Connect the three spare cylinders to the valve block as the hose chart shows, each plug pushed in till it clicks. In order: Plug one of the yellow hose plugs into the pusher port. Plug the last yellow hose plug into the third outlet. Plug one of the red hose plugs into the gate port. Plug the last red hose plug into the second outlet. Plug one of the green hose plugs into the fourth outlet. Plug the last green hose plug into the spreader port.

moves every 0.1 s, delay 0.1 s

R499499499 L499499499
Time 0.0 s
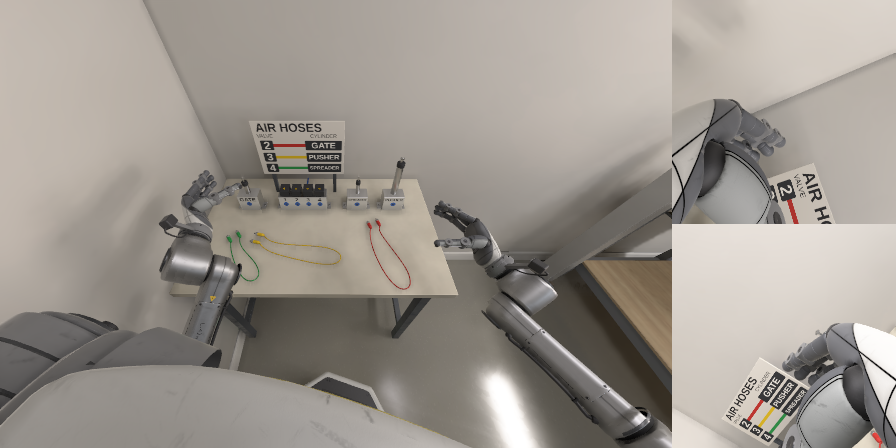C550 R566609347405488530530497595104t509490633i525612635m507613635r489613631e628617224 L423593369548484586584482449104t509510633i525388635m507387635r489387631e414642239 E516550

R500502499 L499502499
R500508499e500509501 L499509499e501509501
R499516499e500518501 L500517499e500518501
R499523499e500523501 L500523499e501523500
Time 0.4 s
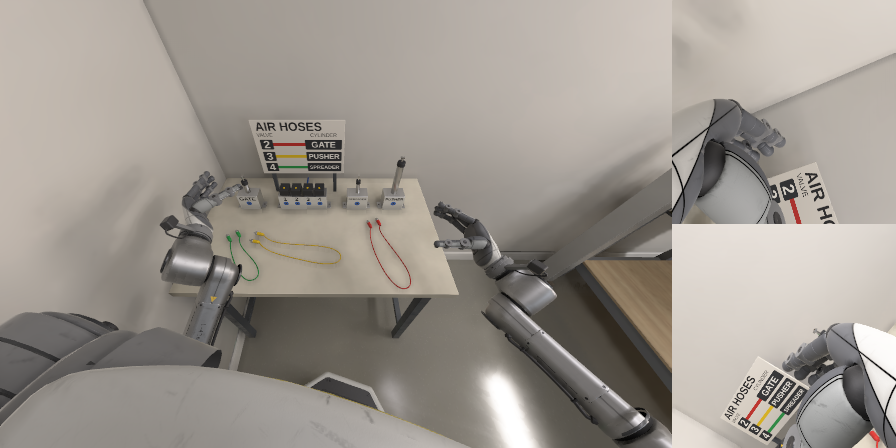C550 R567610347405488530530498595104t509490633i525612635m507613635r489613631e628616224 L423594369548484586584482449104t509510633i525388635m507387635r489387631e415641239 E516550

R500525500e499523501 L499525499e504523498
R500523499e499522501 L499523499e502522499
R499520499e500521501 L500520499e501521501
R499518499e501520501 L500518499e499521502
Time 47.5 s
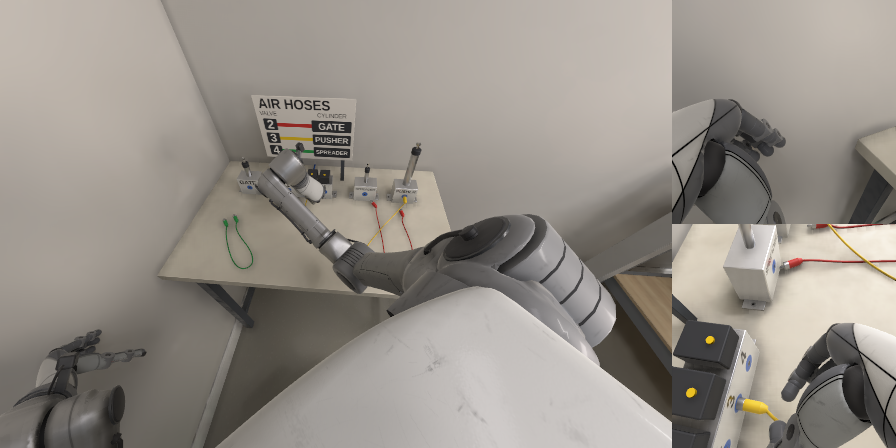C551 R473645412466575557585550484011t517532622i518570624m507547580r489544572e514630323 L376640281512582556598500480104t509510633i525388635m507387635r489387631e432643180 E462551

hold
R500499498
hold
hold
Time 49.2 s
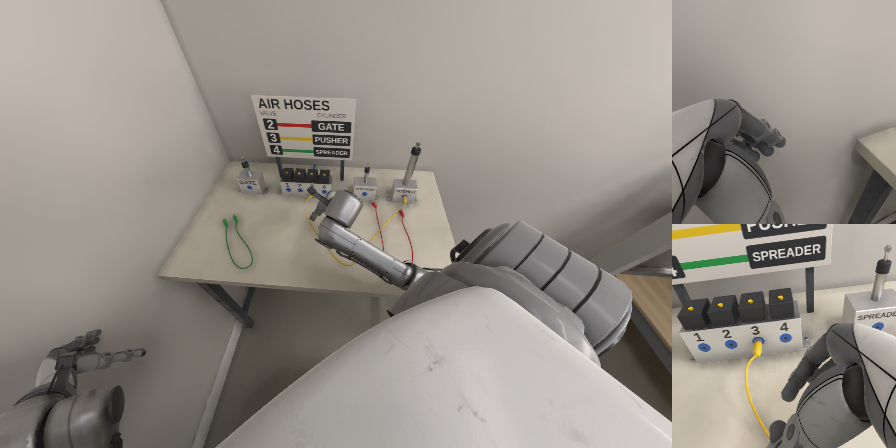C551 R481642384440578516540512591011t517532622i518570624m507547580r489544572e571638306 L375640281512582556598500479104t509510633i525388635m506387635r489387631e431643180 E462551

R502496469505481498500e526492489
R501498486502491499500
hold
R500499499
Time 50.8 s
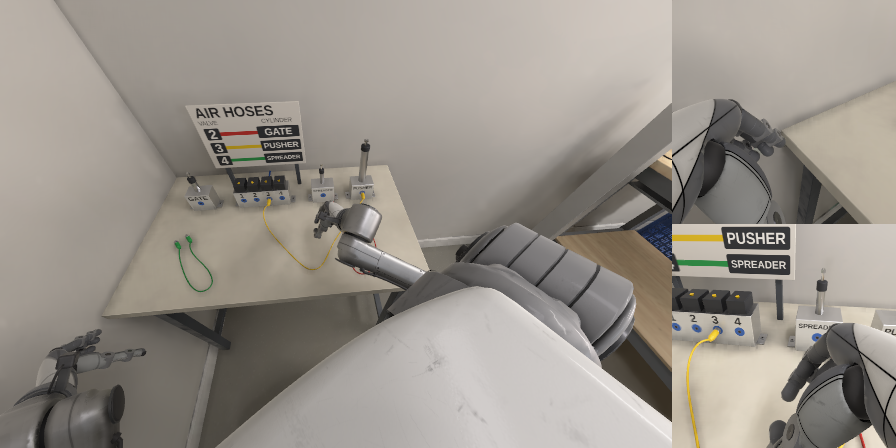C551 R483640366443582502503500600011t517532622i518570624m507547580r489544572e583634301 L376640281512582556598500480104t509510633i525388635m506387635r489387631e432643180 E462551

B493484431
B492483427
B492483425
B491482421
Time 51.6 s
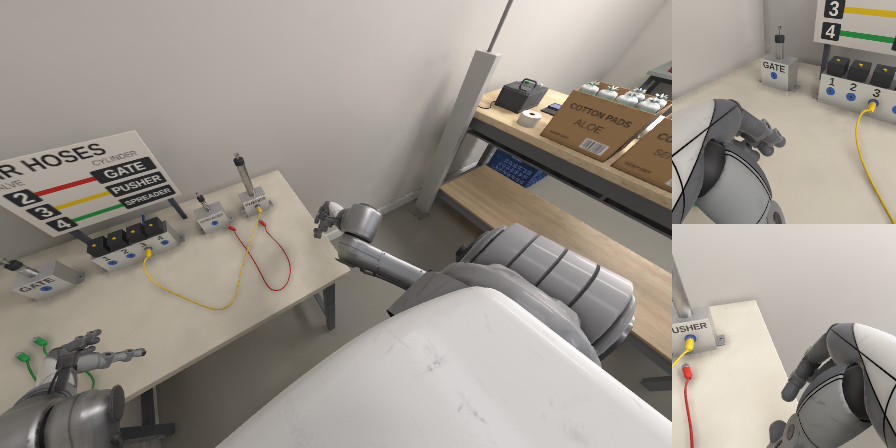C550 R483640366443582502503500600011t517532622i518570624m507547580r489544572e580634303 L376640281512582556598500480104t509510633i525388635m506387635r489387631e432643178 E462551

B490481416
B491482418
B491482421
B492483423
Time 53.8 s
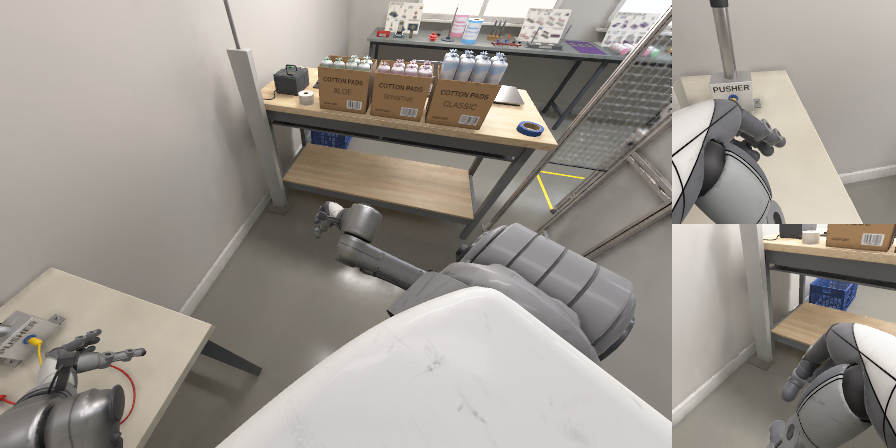C550 R483640366443582502503500600011t517532622i518570624m507547580r489544572e583634302 L375640281512582556598500480104t509510633i525388635m506387635r489387631e431643181 E462551

E541496
E570494
E598491
E624489
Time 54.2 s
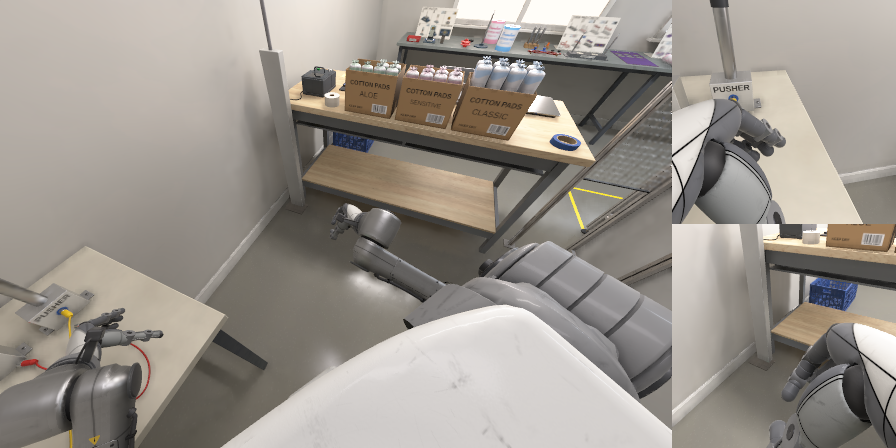C550 R502640366444582510517500598011t517532622i518570624m507547580r489544572e592635289 L383640298520582554594500466104t509510633i525388635m506387635r489387631e424643191 E470550

E644488
E659487
E667486
E668485
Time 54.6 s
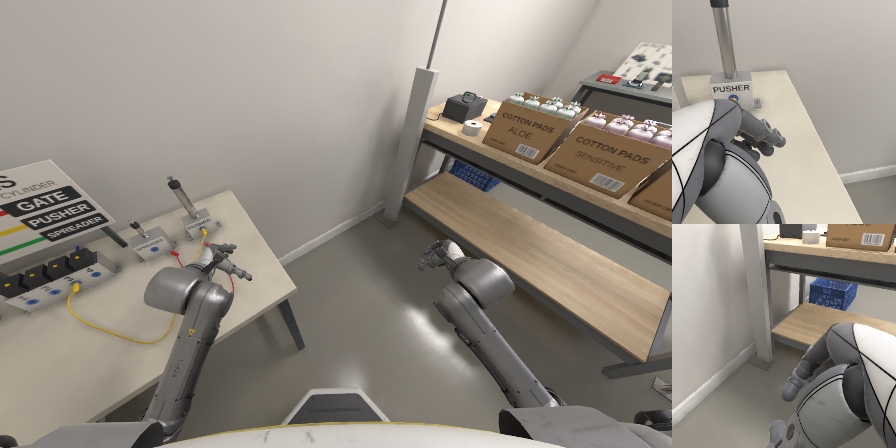C547 R564641349455582535562500578011t517532622i518570624m507547580r489544572e606635238 L427641345543582538567500425104t509510633i525388635m506387635r489387631e412644231 E498547

E663486
E651487
E634489
E610490
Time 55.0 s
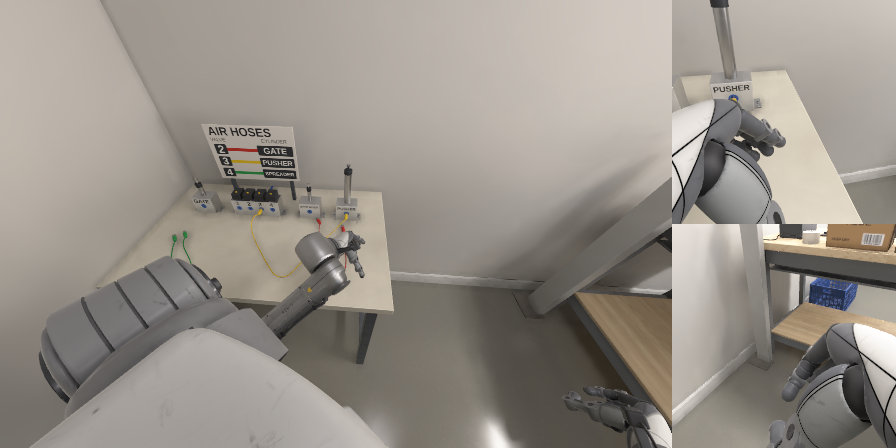C543 R627642266494582557600500510011t517532622i518570624m507547580r489544572e576636158 L529642362557582495492500400104t509510633i525388635m507387635r489387631e437645293 E545544

E583493
E552495
hold
hold
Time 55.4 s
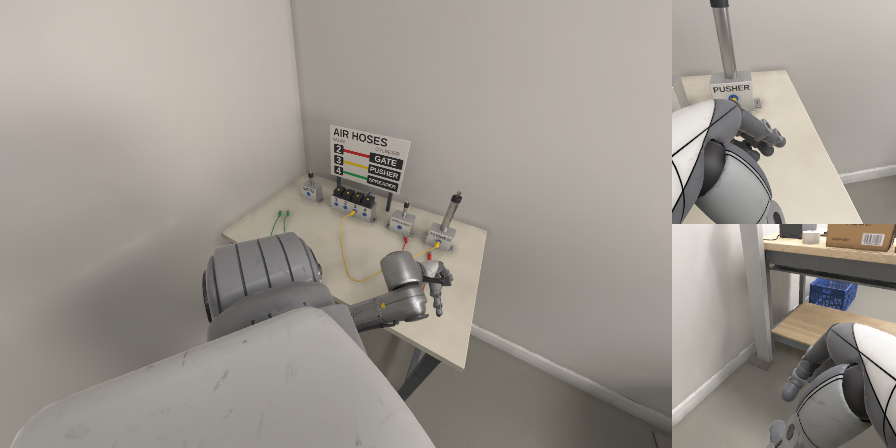C541 R629643212518582554595500469011t517532622i518570624m507547580r489544572e540637133 L578642338550582473453500412104t509510633i525388635m507387635r489387631e466646313 E568541

hold
hold
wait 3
Li499500500m500503500
Li497500500m499521497r499514501
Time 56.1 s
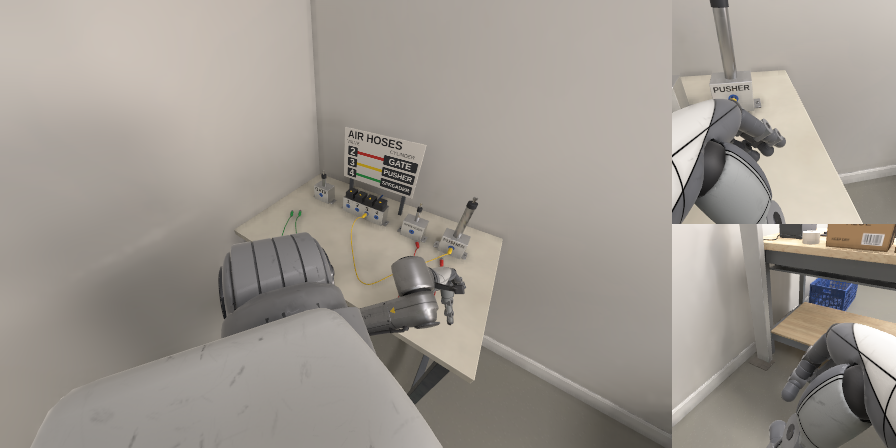C541 R628643207520582554594500466011t517532622i518570624m507547580r489544572e536637132 L582643335549582471450500413104t509510633i525388635m506387635r489387631e469646314 E570541

Li494500500m499551481r499542493
Li493500500m500558455r500565464
Lm501539452r501551445
Lm501514467r502524454
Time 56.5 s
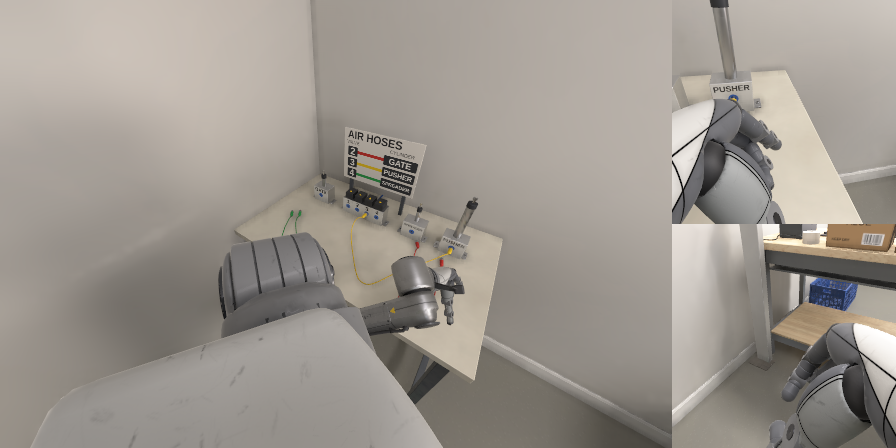C541 R628643207520582554594500466011t517532622i518570624m507547580r489544572e536637132 L582643335549582471450500413077t509510633i518388634m505447603r488446609e469646314 E570541

hold
Lm500501496r501501493
Lt500497501i499501500r500500495
L499500503500498500500t501494501i499504501
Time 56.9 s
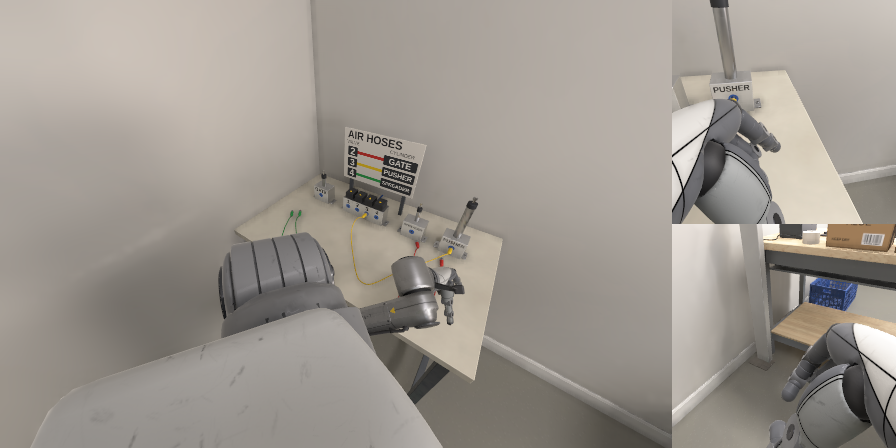C541 R628643207520582554594500466011t517532622i518570624m507547580r489544572e536637132 L582643335549582471450500413072t509510633i517389635m506453581r490457574e469646314 E570541

L499501508500495500500t501491500i499507500
L499502516499490500500t502490500i500508500
L498503524498485500500t501490500i500507499
L498504526498482500500t502490498i501507499
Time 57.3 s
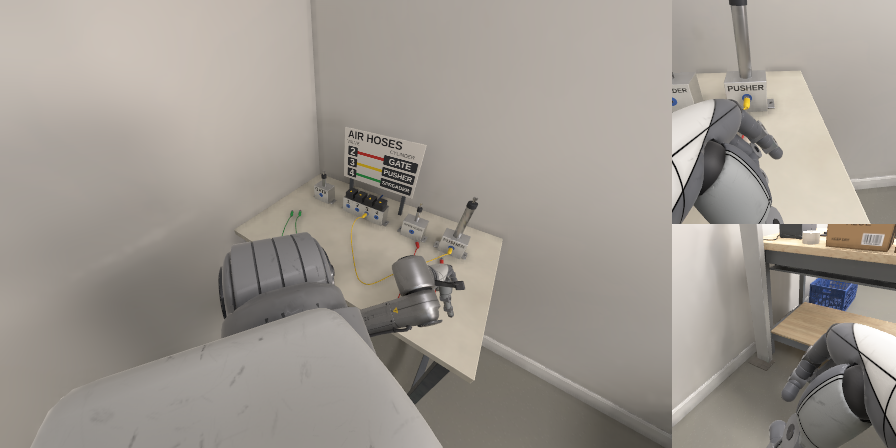C541 R628643207520582554594500466011t517532622i518570624m507547580r489544572e536637132 L582643341552582476459499409056t510499634i516400636m506453581r489457571e470646312 E570541

L498504524499481501500t502490495i500508496e514503494
L499503522499481501500t502490491i500510492e511500505
L499503522499481500500t503490490i500510490e513500503
L499503521498481500500t502490493i500510492e513500504
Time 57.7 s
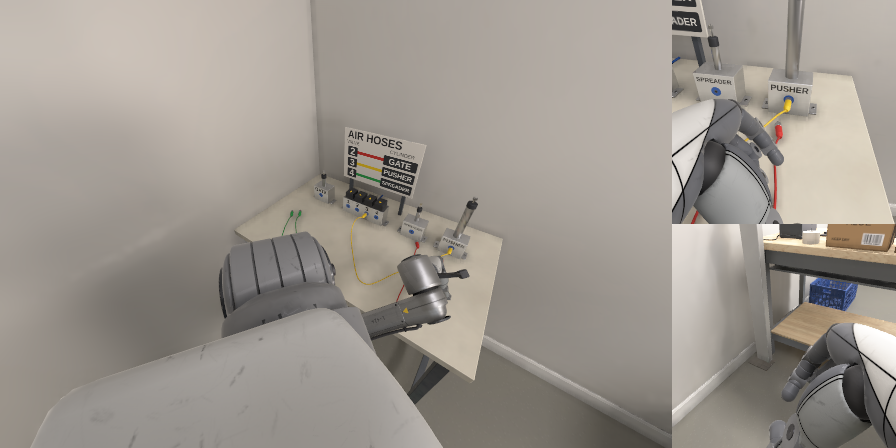C541 R628643207520582554594500466011t517532622i518570624m507547580r489544572e536637132 L582645352557582489486496401036t513485627i516412630m506453581r489457571e475648310 E570541

L499502519498481500500t502491497i501509496e514499507
L499502519499481500500i501510498e517500502
L499503519499481499500t501496500i501505500e519501500
L499503518499481499500i500505500e517499507
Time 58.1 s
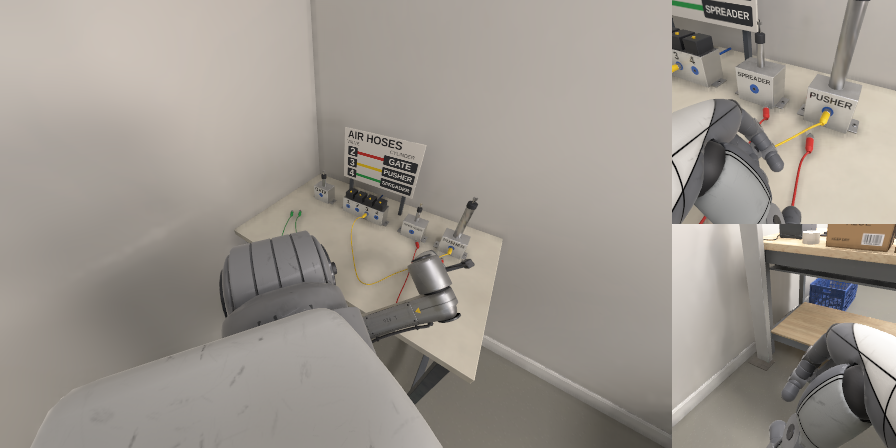C541 R628643207520582554594500466011t517532622i518570624m507547580r489544572e536637132 L582646360558581501511493401021t515476622i517423624m506453581r489457571e482647312 E570541

L500502517499481500500t500497500i500504500e519498507
L500502518498481500500t500497500e522498503
L500503518498481499500t501496500e521497504
L500503517499481499500t500496499i500504499m500499499r500500499e519496509
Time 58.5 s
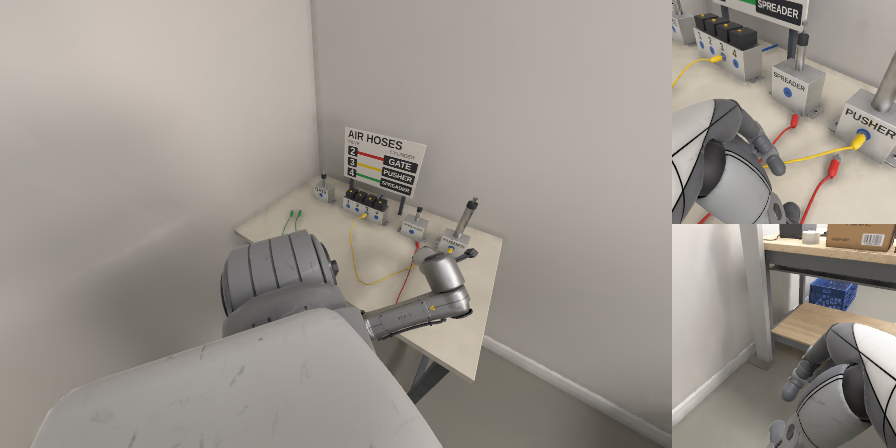C541 R628643207520582554594500466011t517532622i518570624m507547580r489544572e536637132 L582648368557581515538491408016t516473622i518428624m506453580r489457571e489647313 E570541

L499502517499481499500t500499500i500501500m500499500r500499500e521496507
L499502518499481499500t500499500i500501500e524496502
L500503518499482499500i500499500r500500501e526496500
L501503518499482499500e526495500
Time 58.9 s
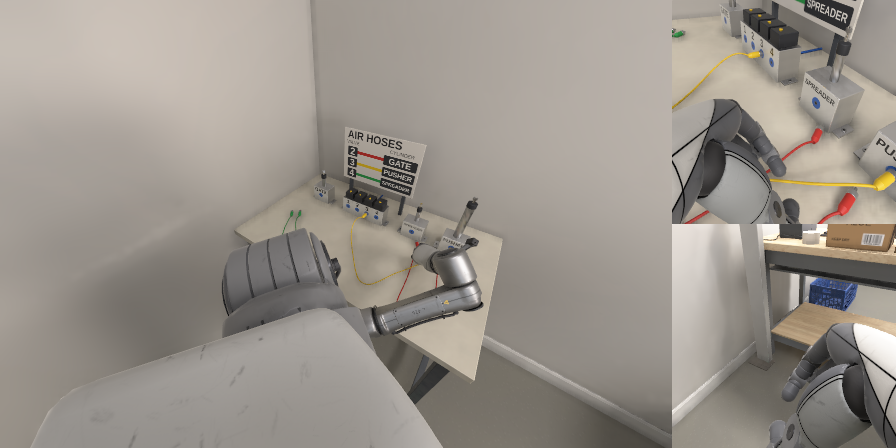C541 R628643207520582554594500466011t517532622i518570624m507547580r489544572e536637132 L582649378551580531565487425012t516470622i518429623m507453580r489456571e498645316 E570541

L500503519499481499500e527494501
L500504519499481499500e526493502
L500505519500481498500e526492504
L500505520500481498500e527490503
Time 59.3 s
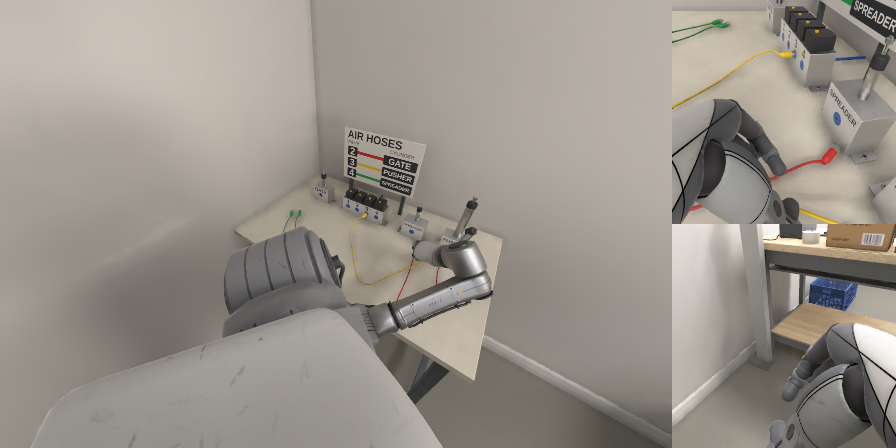C541 R628643207520582554594500466011t517532622i518570624m507547580r489544572e536637132 L582651387543580543583485446012t516469622i518429623m507453580r489457572e509643316 E570541

L500506521500481499500e529489501
L501508522500481498500
L501510523500481498500
L500510522500484499500
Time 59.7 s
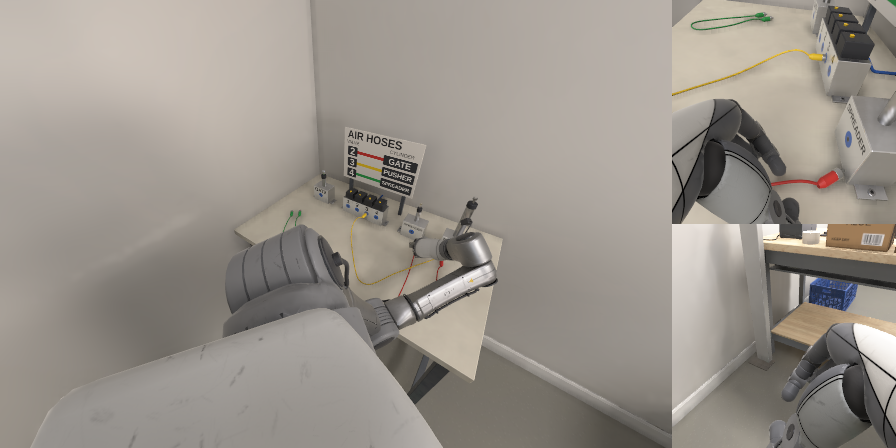C541 R628643207520582554594500466011t517532622i518570624m507547580r489544572e536637132 L582654395532579552593483469012t516469622i518429623m507453580r489457572e521638317 E570541

L499510520500487499500
L499508516500492499500
L499505511
L499503506
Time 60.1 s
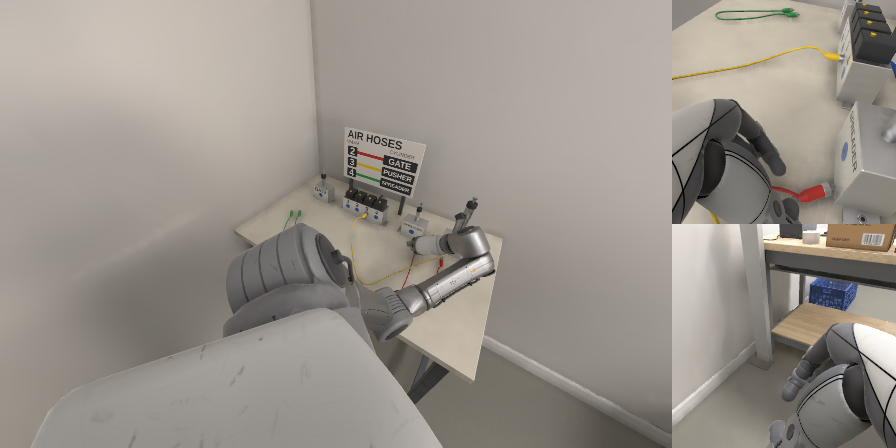C541 R628643207520582554594500466011t517532622i518570624m507547580r489544572e535637132 L581659405522579558597481488012t516469622i518429623m507453580r489457572e528633321 E570541

L499500502
hold
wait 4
L500499499
hold
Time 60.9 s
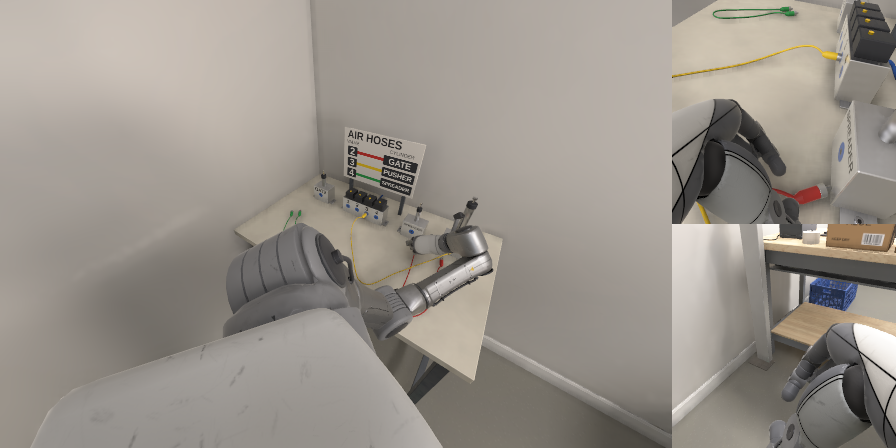C541 R628643207520582554594500466011t517532622i518570624m507547580r489544572e535637132 L581660406523578558597481488012t516469622i518429623m507453580r489457572e529633322 E570541

hold
L499501504
L499503508
L500505513
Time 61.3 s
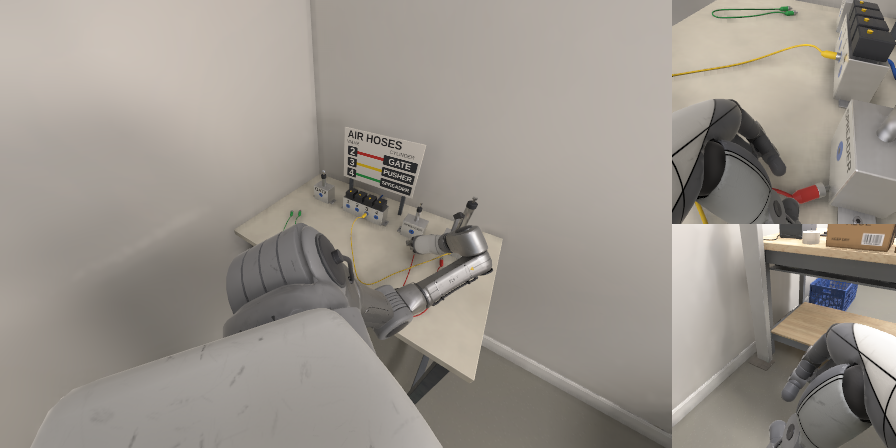C541 R628643207520582554594500466011t517532622i518570624m507547580r489544572e535637132 L582661407522578558597481488012t516469622i518429623m507453580r489457572e529632323 E570541

L500507516
L499510514
L499511510
L500510505
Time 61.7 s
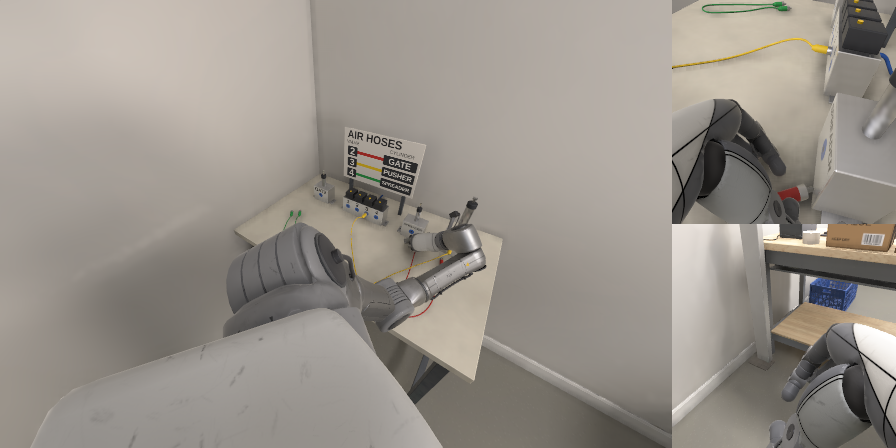C541 R628643207520582554594500466011t517532622i518570624m507547580r489544572e535637131 L582665413522579558597481488012t516469622i518429623m507453580r489457572e530630326 E570541

L500509502
L499506500
L499503500
hold
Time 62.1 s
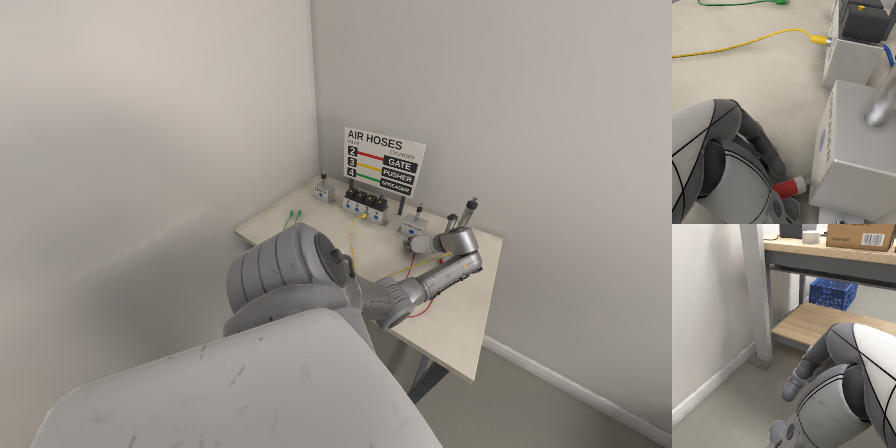C541 R628643207520582554594500466011t517532622i518570624m507547580r489544572e535637132 L582668414522578558597481488012t516469622i518429623m507453580r489457572e530630327 E570541

hold
Li500500501
hold
hold
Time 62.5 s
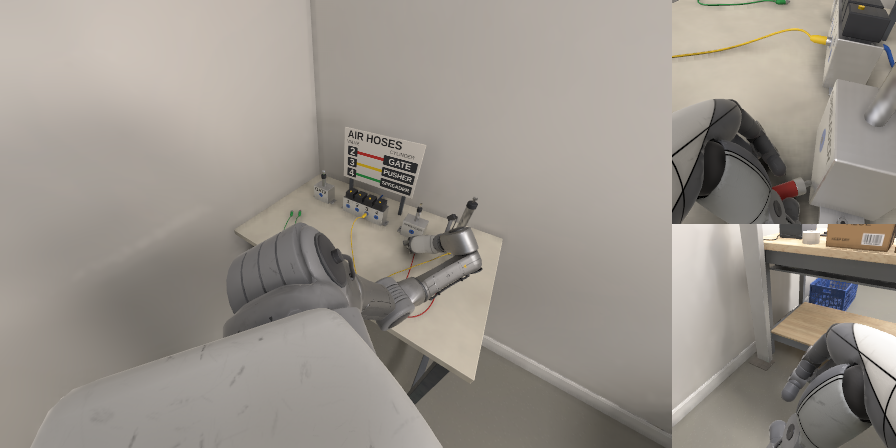C541 R628643207520582554594500466011t517532622i518570624m507547580r489544572e535637132 L582668414522578558597481488012t516469622i518429623m507453580r489457572e530630327 E570541

L499502500t500499500i499501500
L499503500t501495500i500504500
Li500504500
Lt501495500i500504501
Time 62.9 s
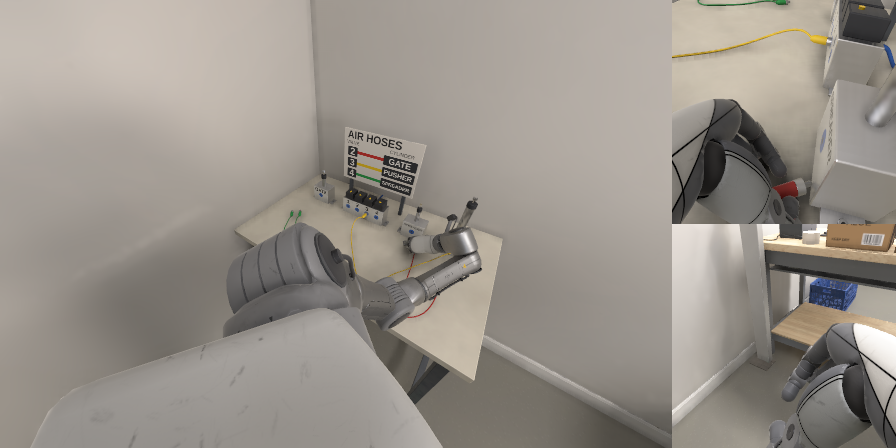C541 R628643207520582554594500466011t517532622i518570624m507547580r489544572e536637132 L582669415522578558597481488010t517468622i518431623m507453580r489457572e531630327 E570541

Lt501495500i500503501
Li500504501
Lt501495500i500504500
Lt500495498i500504498r500500499
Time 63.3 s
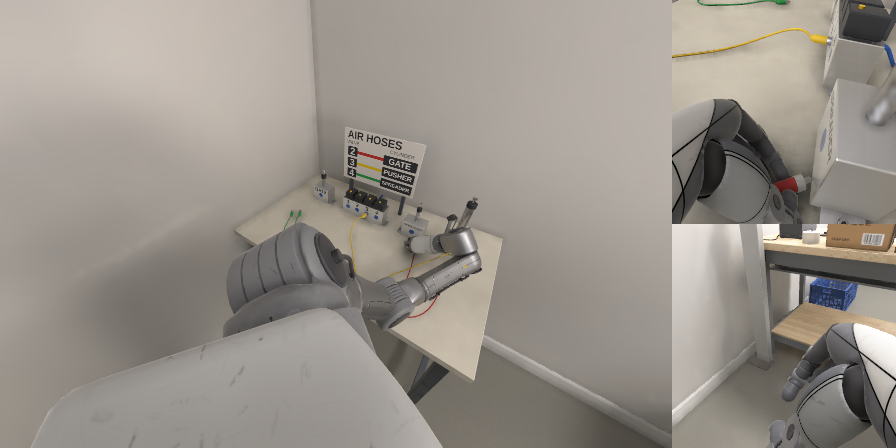C541 R628643207520582554594500466011t517532622i518570624m507547580r489544572e536637132 L582669414522578558597481488002t518462622i519436624m507453580r489457572e531630327 E570541

Lt501485494i502514493m500500497r500500497
Lt503476489i505522487
Lt503474488i505524486m500500496r500500497
Lt503475488m500500497r500500497
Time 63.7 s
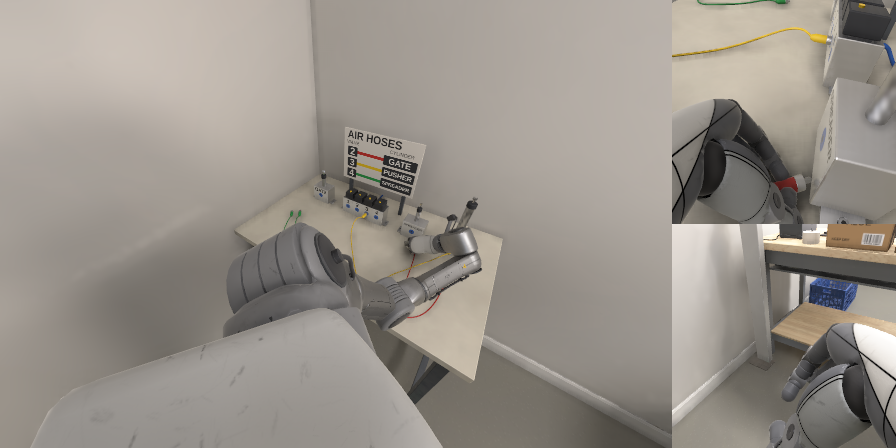C541 R628643207520582554594500466011t517532622i518570624m507547580r489544572e536637132 L582669414522578558597481488000t518460622i519438623m507453578r489456569e530630327 E570541

Lt503475488m500500497r500500497
Lt503475488i505523486m500500497r500500497
Lt503475488m500500497r500499497
Lt503475488m500500497r500499497
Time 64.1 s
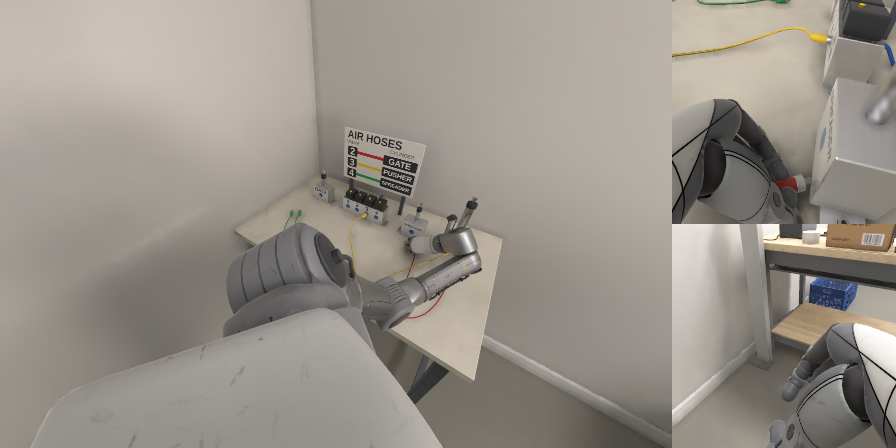C541 R628643207520582554594500466011t517532622i518570624m507547580r489544572e536637132 L582669414523578558597481488000t518460622i519438623m507453573r489456565e530630327 E570541

Lt503475488m500500497r500499497
L498498498t503475488m500500497r500499497
L497493495t503475488m500499497
L494485491t503476489i505522487r500499498
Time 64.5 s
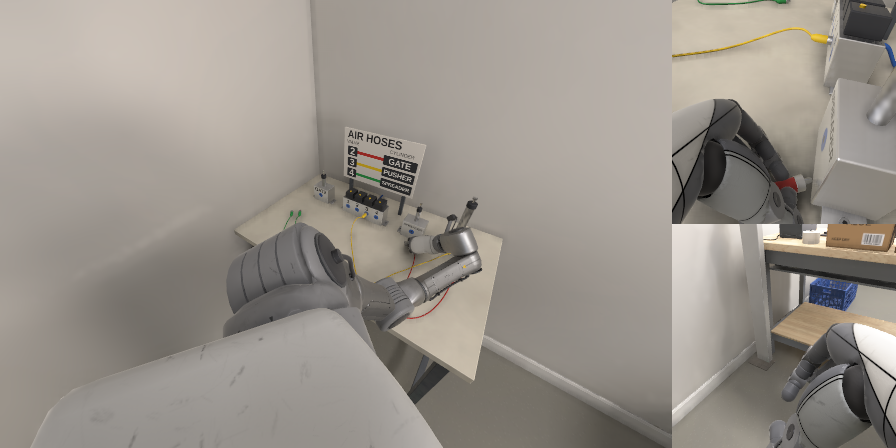C541 R628643207520582554594500466011t517532622i518570624m507547580r489544572e535637132 L582668414523579558597481488000t518460622i519438623m507452570r489455562e530630327 E570541

L489479487500501500500t502482492i504517491m500499498r500499498
L481473485500503500500t502484494i503515493r500499499e482512494
L473468485500504500500t502481492i504517491e476514495
L465471490500504500500t502479491i504520489e472514496
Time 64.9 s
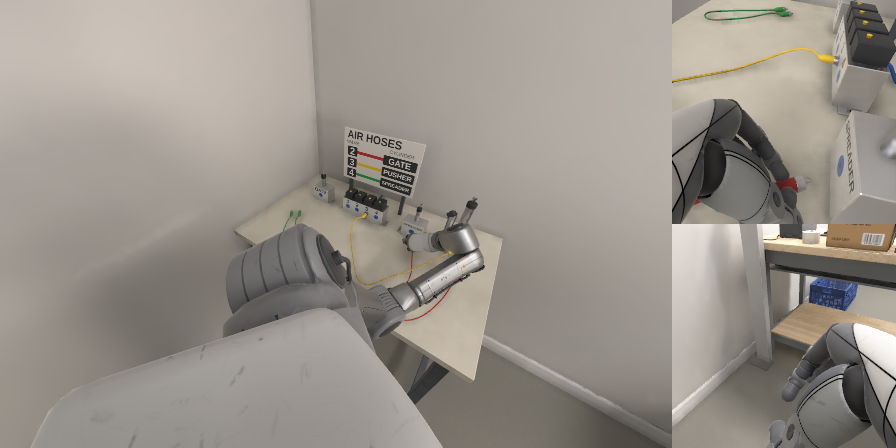C541 R628643207520582554594500466011t517532622i518570624m507547580r489544572e535637132 L577660409524578557597481485000t518460622i519438623m507451567r489454560e525634324 E570541

L459477497500504501500t503476489i505522487e468513499
L454483505500505501500t503475488i505523486
L452488510500506500500t503475488e469511496
L451491512501506500500t503476489i505522487e471510493
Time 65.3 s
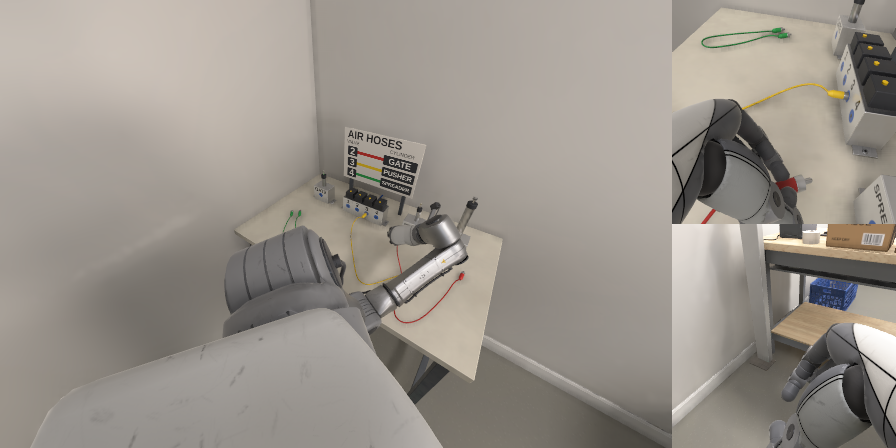C541 R628643207520582554594500466011t517532622i518570624m507547580r489544572e536637132 L558649408529579555595481477000t518460622i519438623m507451567r489454560e511640323 E570541

L452493512501506501500t503476489e467508498
L452493513501506501500t503476488e462506503
L452493513500506500500t502482492i504517490e460504504
L451492512500506500500t501487495i502512494m500500499r500499499e460502504
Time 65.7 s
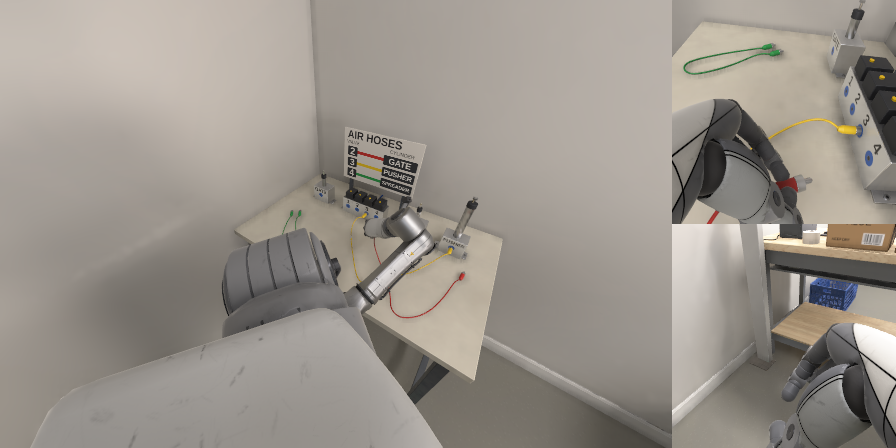C541 R628643207520582554594500466011t517532622i518570624m507547580r489544572e536637132 L538646413534578552593481468000t518460622i519438623m507451567r489454560e496644321 E570541

L452492512500507501500t501489496i502511495e459500503
L452492513501507501500t501489496m500500501e459498503
L453491514501507500500t501489495m500500501r500500501e460497504
L454489516500507500500t501488495e461494506
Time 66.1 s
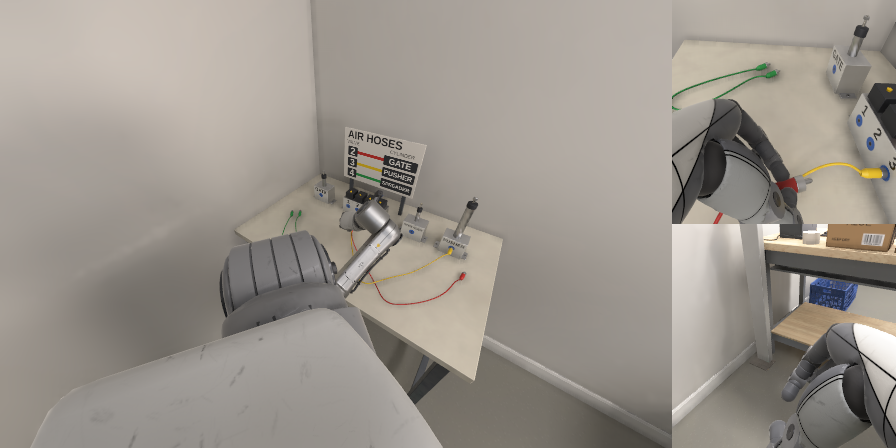C541 R628643207520582554594500466011t517532622i518570624m507547580r489544572e536637132 L520644418538579549590482459000t518460622i519437624m507451567r489453559e478644323 E570541

L455488517500507500500t501488495
L455487519501507500500t501488495i502512494
L456485520501507500500t502485494i503514492r500501500
L458484521500507500500t502482492i504517490e465485512
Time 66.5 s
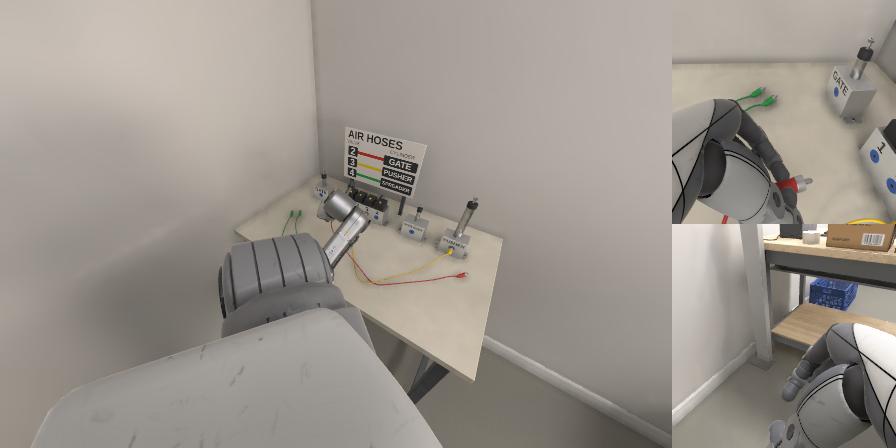C541 R628643207520582554594500466011t517532622i518570624m507547580r489544572e536637132 L499639427544578544584482449000t518460622i519437624m507451567r489453560e462641325 E570541

L459483522500507501500t502480491i504519489
L458483522501507501500t502477489i504521487
L458483522501507500500t503475488i505523486
L458483522500506500500t503475488
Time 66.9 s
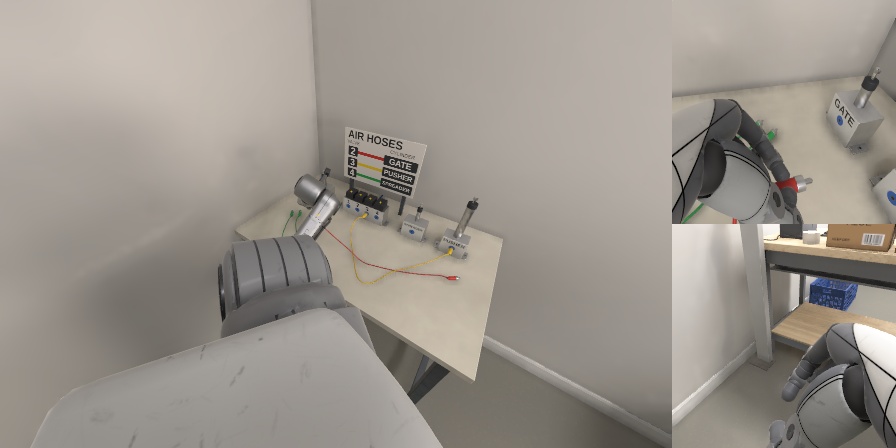C541 R629643207520582554594500466011t517532622i518570624m507547580r489544572e536637132 L481632436548579539578482439000t518460622i520438623m507451567r489454560e448634330 E570541

L458483522500506500500t503475488e472478512
L459483523501506500500t503475488e473477511
L459483522501505500500t503475488e476477511
L458484522501505500500t503475488
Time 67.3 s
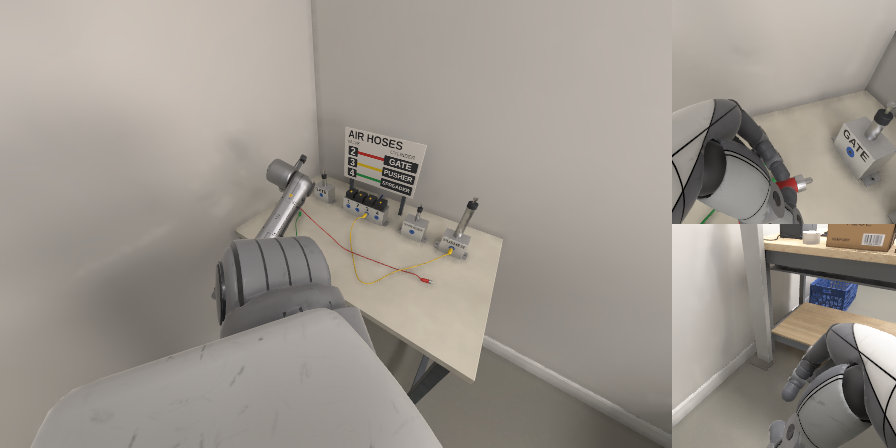C541 R629643207520582554594500466011t517532622i518570624m507547580r489544572e537637132 L466626445552579534572482433000t518460622i519438623m507451567r489454560e436625336 E570541

L458484522501505501500t503475488
L461484520501504501500t503476488
L464485518500503500500t503476488
L470488515500503500500t503475488
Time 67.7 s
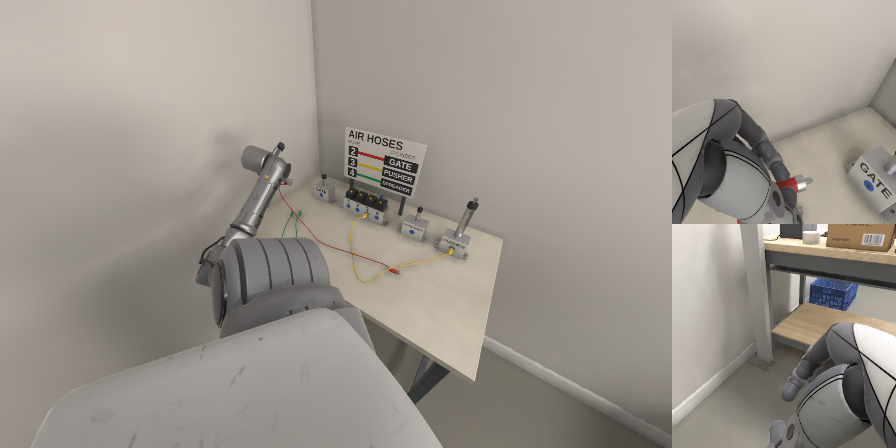C541 R629643207520582554594500466011t517532622i518570624m507547580r489544572e537637131 L447619456554579530566482427000t518460622i519438623m507451567r489454560e428614341 E570541

L476490512t503475488
L483493508501500501500t503475488
L490496504501500501500t503477488i505522486
L495497502t502479490i504520488
